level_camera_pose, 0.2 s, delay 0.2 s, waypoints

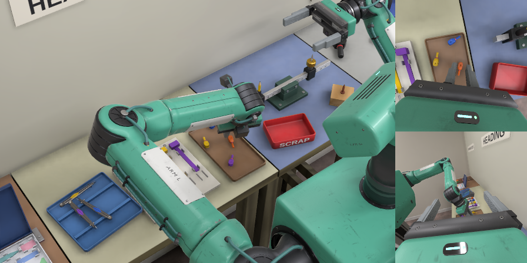R 255 930 1196, -86 7 -50, -50 4 87, 110. L 92 1197 1117, -10 92 39, 97 0 25, 23. Camera 2043, 0 73 68, 100 0 0
R564733549414507450450504587110 L523799529490592539597500525023

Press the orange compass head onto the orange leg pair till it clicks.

L523802529490592539597500525023
